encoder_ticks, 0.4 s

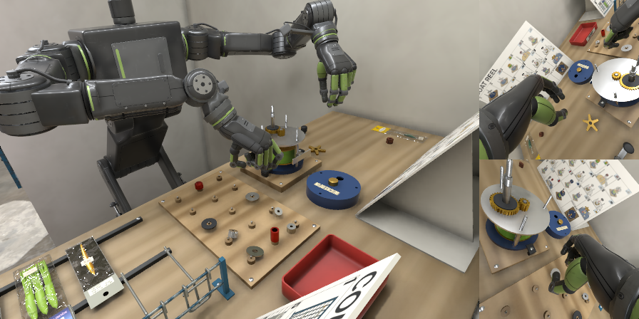R joints 88 23 -92 95 -117 58 -135, 525 26 71, 0 1 -100, 81 58 0, 26, tips 16 18 106, 17 75 108, 6 44 74, -10 40 66, -21 39 59. L joints 76 60 -57 98 79 -75 10, 535 292 172, 0 1 -100, -91 42 1, 20, tips 15 -29 124, 24 -64 125, 6 -64 125, -10 -40 66, -21 -39 60. Torso joints 360. Base. Camera 919 -343 408, -67 55 -49, 66 75 -7
3044,2304,996,3127,711,2707,511,26,16,18,106,17,75,108,6,44,74,-10,40,66,-21,39,59,2910,2736,1395,3167,2944,1197,2161,20,15,-29,124,24,-64,125,6,-64,125,-10,-40,66,-21,-39,60,360,0,0,2048

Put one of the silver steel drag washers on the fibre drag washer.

3018,2339,984,3112,702,2670,480,26,16,19,107,17,75,108,6,44,74,-10,40,66,-21,39,59,2909,2737,1395,3168,2944,1199,2161,20,14,-29,124,24,-64,125,6,-65,126,-10,-40,65,-21,-39,60,360,0,0,2048
